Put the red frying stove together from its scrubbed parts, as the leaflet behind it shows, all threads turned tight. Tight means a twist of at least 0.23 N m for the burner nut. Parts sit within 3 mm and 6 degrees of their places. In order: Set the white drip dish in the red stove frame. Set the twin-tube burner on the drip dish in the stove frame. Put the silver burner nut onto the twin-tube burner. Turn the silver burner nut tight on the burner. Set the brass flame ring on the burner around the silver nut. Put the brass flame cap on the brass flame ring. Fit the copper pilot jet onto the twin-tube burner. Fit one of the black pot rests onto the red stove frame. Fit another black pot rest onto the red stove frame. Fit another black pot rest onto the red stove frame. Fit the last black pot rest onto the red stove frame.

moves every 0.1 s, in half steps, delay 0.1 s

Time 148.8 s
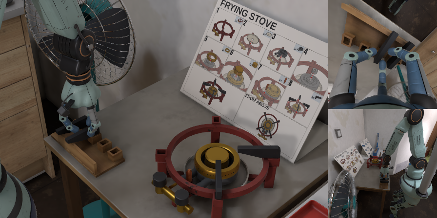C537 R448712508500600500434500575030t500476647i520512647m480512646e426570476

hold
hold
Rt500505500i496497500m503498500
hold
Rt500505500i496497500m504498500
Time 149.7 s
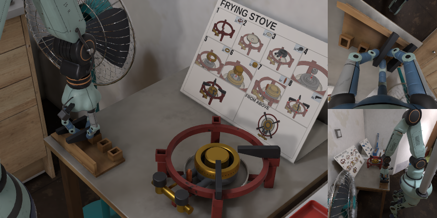C537 R448714508500600500434500575018t500483647i515509647m485509647e427571479

Rm504497500
Rm505496499
Rt500507497i493495496m506495496
Rt500515494i483489490m516490490
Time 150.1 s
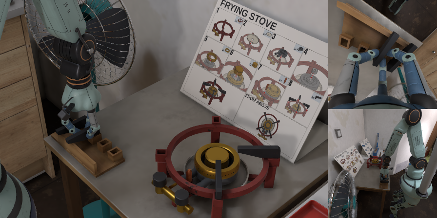C537 R448714508500600500434500575017t500483647i515509647m488508647e427571479

Rt500522488i475485482m524485481
Rt500523487i478485484m522484482
Rt500524486i483486486m517485485
Ri484485487
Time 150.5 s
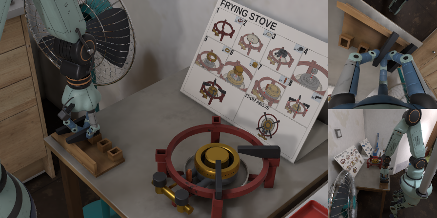C537 R448714508500600500434500575006t500485646i506507643m495507644e428571479

Rm516484485
Rt500523487m516483486
R500496500
R500480500i485484488m515483486
R500462500
R504456499
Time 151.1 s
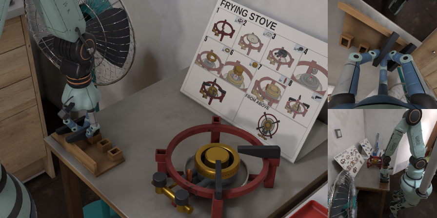C537 R448712508500600500434500576006t500485646i506507643m495507644e426570477

R512458497500496500500t500523487i481486484m519485483
R540464495500488500500
R570472493500480500500
R592474492500476498500
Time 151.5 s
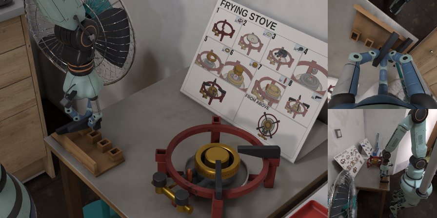C537 R452703507500600500431500573006t500485646i506507644m495507644e422567471

R600476490499472496500
R602476488499470496500
R604476490499470496500
R604478490499472496500
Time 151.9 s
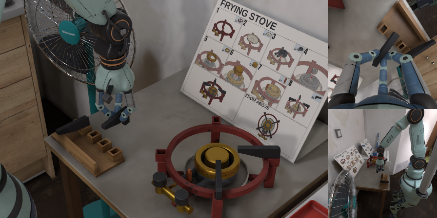C537 R473698505501600500418501557006t500485646i506507644m495507644e428568470

R602480490499472496500
R604480490499470496500
R602480490499470496500
R602482490499472496500
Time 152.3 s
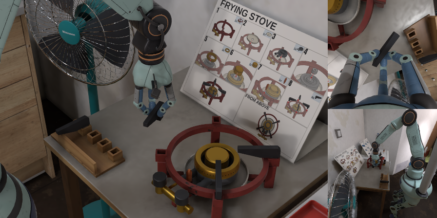C537 R496694502503600500408502538006t500485646i506507644m495507644e437572471

R604482490497472497500
R602484488497472497500
R596486489499472496500
R574496492500478498500
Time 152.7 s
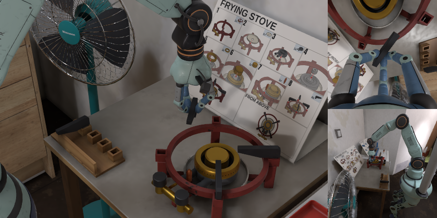C537 R518690500504600499402504518006t500485646i506507644m495507644e448579472

R546506496500488498500
R520508498500494498500
R504504499
hold
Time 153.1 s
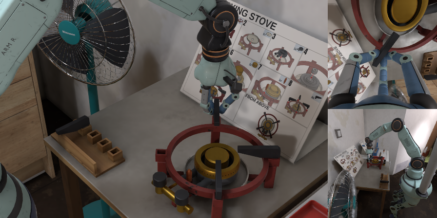C537 R529690498504600499400504507006t500485646i506507644m495507644e455584473

hold
hold
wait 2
R504500501498500498500
R506502501496500499500
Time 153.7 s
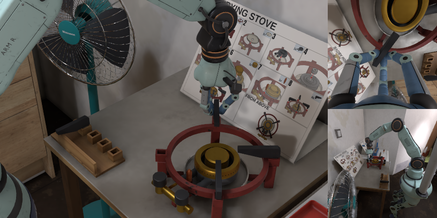C537 R529691498505600499400505506006t500485646i506507644m495507644e455584473

R504506501
R500506502
R500506498
R499508496
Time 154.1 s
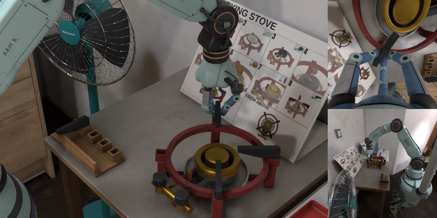C537 R530692498505600497400505506006t500485646i506507644m495507644e456585474

R499508496
R500506500
Rm519485484
R500502500
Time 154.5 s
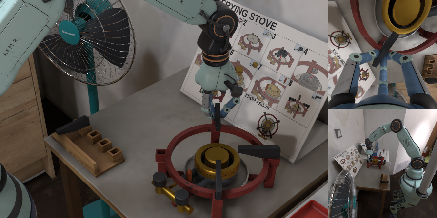C537 R530694498505600498400505506006t500485646i505507644m495507644e456586474

hold
hold
R500512500
R500526502
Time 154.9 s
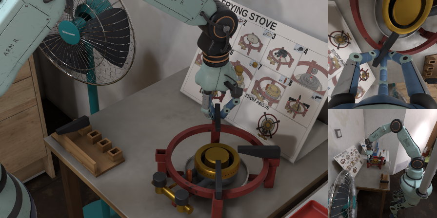C537 R530694498505600498400505506006t500485646i505507644m495507644e456586474

R500522502
hold
R500500500
hold
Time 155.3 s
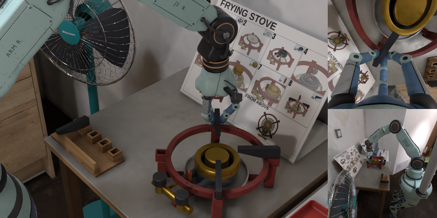C537 R530698498505600497400505506006t500485646i506507644m495507644e458588474

hold
hold
Rt500512495i490492493m510492493
Rt500499500i499500500m501500500
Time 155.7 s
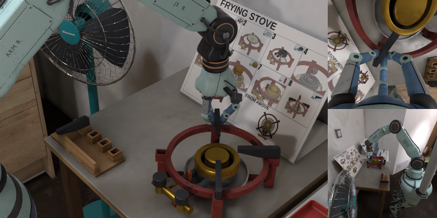C537 R530698498505600497400505506006t500485646i506507644m495507644e458588474

Rt500498500i502501500m498501500
R500500500t500496499i503502500m497502500
Rt500493499i508504500m491504500
Rt500493500i510503502m489503502
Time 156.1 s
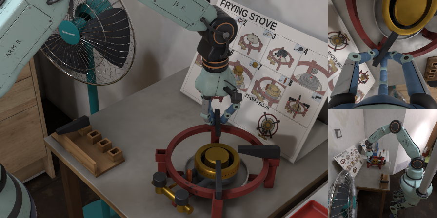C537 R530698498505600497400505506012t500482647i508509644m493509644e458588474

Rt500497500i510502502m489502502
hold
R500486500t500501500
R500464500i502500501
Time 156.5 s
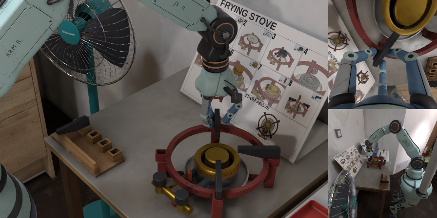C537 R530698498505600497400506506029t500476646i518511646m481511646e458588474

R492454502500502500500
R480464502502506498500
R462482504506510490500
R441498509513514483500
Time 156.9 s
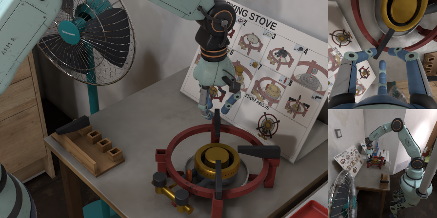C537 R528690499506600498401506508030t500477646i520512647m480512646e454583473

R423506513516518478500
R415508512520520477500
R411512513520520481500
R405514515521522485500
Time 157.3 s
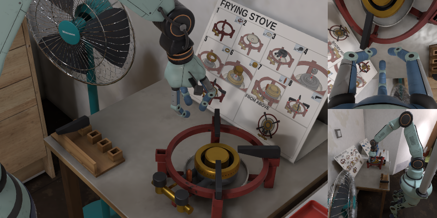C537 R514691502522597508404520522030t500477646i520511647m480512646e439573469

R401516517521524491500
R398516518520522500500
R398518518516522507500
R399518518509524514500
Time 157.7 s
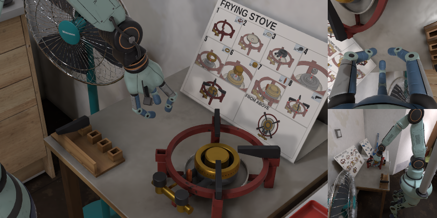C537 R493694506531593518411522541030t500477646i520511647m480512646e426567466

R404518521503522522500
R409516522496522528500
R412516521490522531500
R412516521488522529500
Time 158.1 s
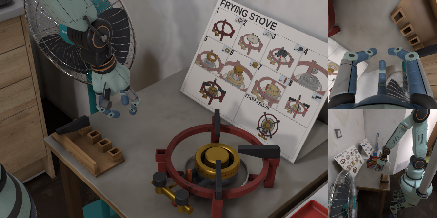C537 R472697510522596516418509556030t500477646i520511647m480512646e420565466

R409520522486522528500
R404522521485524524500
R412522519488522519500
R428522516490518512500
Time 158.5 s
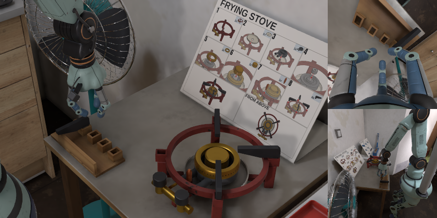C537 R452701514506600504428501569030t500477646i520511647m480512646e420566471

R453518510495512507500
R480512504
hold
hold
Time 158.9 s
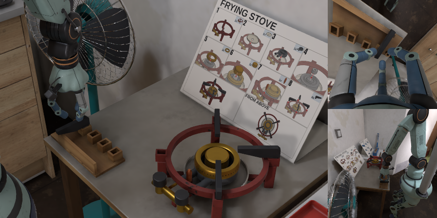C537 R441705517501600500434500576030t500477646i520511647m480512646e420568475

hold
hold
R502516502
R502532502
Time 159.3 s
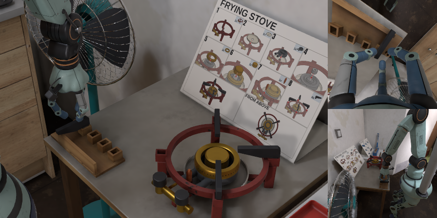C537 R441705517500600500434500575030t500477646i520511647m480512646e420568475

R502540502
R500536500
R500520500
R500506500
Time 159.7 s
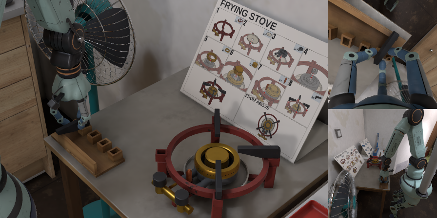C537 R441713517500600500434500575030t500477646i520511647m480512646e424571482

hold
Rt500504500i495497500m504498500
hold
Rt500504500i495497500
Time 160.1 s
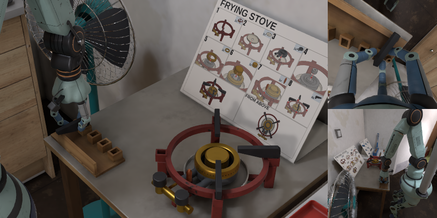C537 R441714517500600500434500575029t500478646i519511647m481511646e425572483

Rt500504500i500500499m504498500
Rt500504500m504498500
Rt500504500i501501500m504497500
Rt500499500m504497500
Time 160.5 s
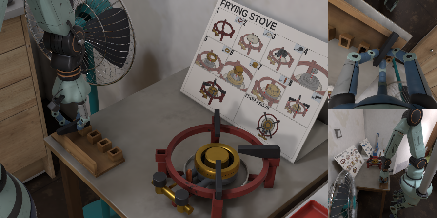C537 R441713517500600500434500575020t500483646i516510646m485510647e425572483

Rt500499500m504496500
Rm505496499
Rm506496499
Rm506496499
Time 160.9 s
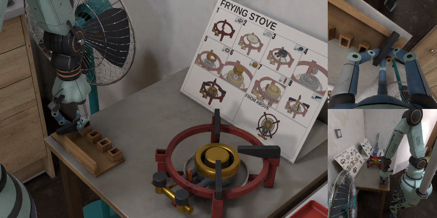C537 R441713517500600500434500575019t500482647i517510647m487508648e425571483

Rm506495499
Rm506495499
Rt500505498i495497498m506494496
Rt500513494i484490491m516489488
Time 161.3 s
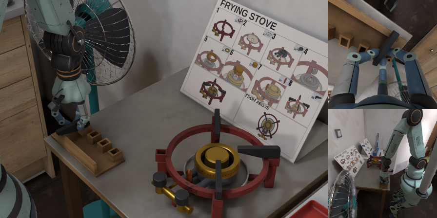C537 R441713517500600500434500575017t500482647i517510647m492507648e425571483

Rt500521489i476486484m525484479
Rt500522487i478487484m524482478
Rt500523487i481488486m521483481
hold
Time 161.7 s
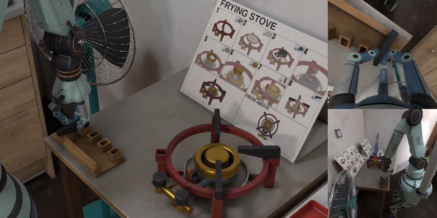C537 R441714517500600500434500575006t500484646i508506643m497506645e425572483

hold
R498478500
R500460500
R502456498500506500500
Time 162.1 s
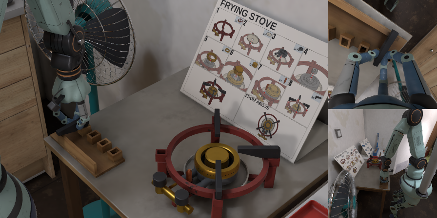C537 R441712517500600500434500575006t500484646i508506643m497506645e424571481

R507458494498514500500m520482482
R522466487500536500500
R534476478500558500500
R539480471500572502500
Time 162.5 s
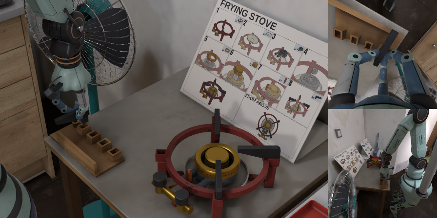C537 R442704516500600500441500581006t500484646i508506643m497506645e420567473

R541482471500576502500m519481482
R541484471500576500500
R543486470500576500500
R543486472500576500500
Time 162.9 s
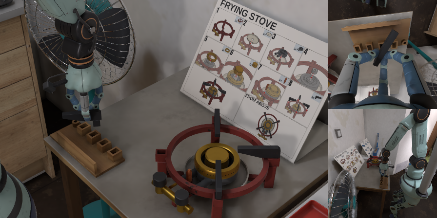C537 R452700509500600501498499600006t500484646i508506643m497506645e420566468

R543486472500576500500
R541486471500576502500
R541488471500576502500
R543488470500576500500
